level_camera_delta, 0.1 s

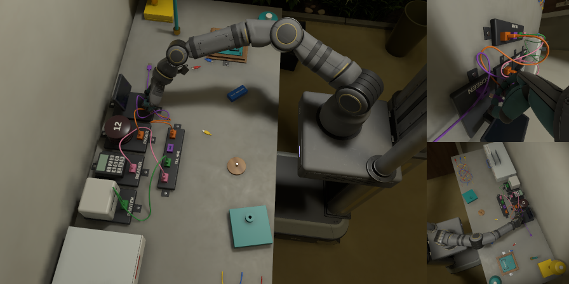R -189 996 636, -65 73 20, -5 22 -97, 2, tips 15 28 91, 16 47 92, 5 38 52. Base. Camera 1047, 4 90 44, 100 -4 0

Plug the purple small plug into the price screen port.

R500505500498498501498t500510496i501491495m500500500 B500500500
